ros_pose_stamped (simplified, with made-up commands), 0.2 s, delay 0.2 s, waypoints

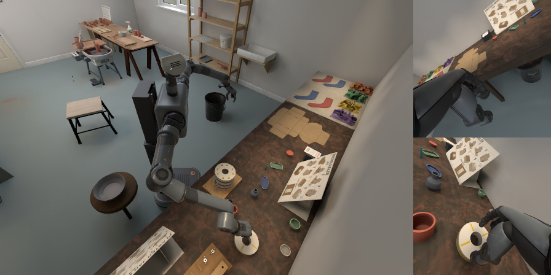R 437 -618 857, 1 3 -100, 100 -3 1, 39, tips 17 8 123, 27 84 125, 6 43 75, -13 40 66. L 519 539 907, 3 -4 -100, -90 44 -5, 31, tips 16 -14 123, 26 -78 125, 6 -44 75, -13 -40 66. Base. Camera 208 -891 1859, 4 69 -72, 100 -2 4
right_pose: {position: {x: 0.4370, y: -0.6179, z: 0.8568}, orientation: {x: -0.717, y: -0.697, z: -0.013, w: 0.005}}
right_gripper: {position: 0.0393}
right_thumb: {thumb_x: 0.0165, thumb_y: 0.0079, thumb_z: 0.1233}
right_index: {index_x: 0.0269, index_y: 0.0840, index_z: 0.1252}
right_middle: {middle_x: 0.0056, middle_y: 0.0434, middle_z: 0.0750}
right_ring: {ring_x: -0.0131, ring_y: 0.0401, ring_z: 0.0665}
left_pose: {position: {x: 0.5187, y: 0.5388, z: 0.9070}, orientation: {x: -0.528, y: 0.849, z: -0.025, w: 0.004}}
left_gripper: {position: 0.0309}
left_thumb: {thumb_x: 0.0165, thumb_y: -0.0137, thumb_z: 0.1231}
left_index: {index_x: 0.0264, index_y: -0.0782, index_z: 0.1247}
left_middle: {middle_x: 0.0056, middle_y: -0.0440, middle_z: 0.0747}
left_ring: {ring_x: -0.0131, ring_y: -0.0399, ring_z: 0.0662}
base: {forward: 0.0000, left: 0.0000, turn_left: 0.000}

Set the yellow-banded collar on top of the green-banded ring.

right_pose: {position: {x: 0.4392, y: -0.6430, z: 0.8268}, orientation: {x: -0.735, y: -0.678, z: -0.009, w: 0.000}}
right_thumb: {thumb_x: 0.0166, thumb_y: 0.0078, thumb_z: 0.1233}
right_index: {index_x: 0.0267, index_y: 0.0839, index_z: 0.1251}
right_middle: {middle_x: 0.0056, middle_y: 0.0435, middle_z: 0.0743}
right_ring: {ring_x: -0.0132, ring_y: 0.0401, ring_z: 0.0666}
left_pose: {position: {x: 0.5183, y: 0.5389, z: 0.9070}, orientation: {x: -0.528, y: 0.849, z: -0.026, w: 0.002}}
left_gripper: {position: 0.0308}
left_thumb: {thumb_x: 0.0165, thumb_y: -0.0134, thumb_z: 0.1232}
left_index: {index_x: 0.0263, index_y: -0.0785, index_z: 0.1247}
left_middle: {middle_x: 0.0056, middle_y: -0.0437, middle_z: 0.0743}
left_ring: {ring_x: -0.0132, ring_y: -0.0399, ring_z: 0.0661}
